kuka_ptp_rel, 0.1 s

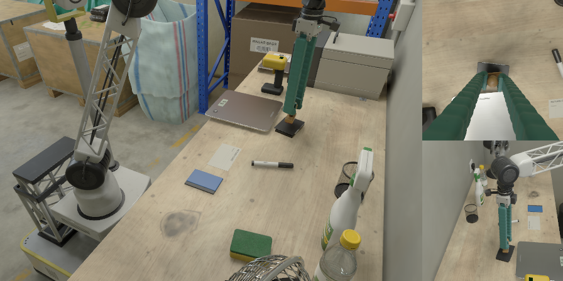R joints -30 20 73 0 87 42, 754 393 104, -1 -1 -100, -22 -98 1, 26. Torso joints 127. Camera 889 -583 665, -34 71 -61, 90 43 0

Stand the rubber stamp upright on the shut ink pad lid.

GRIP(0.0)
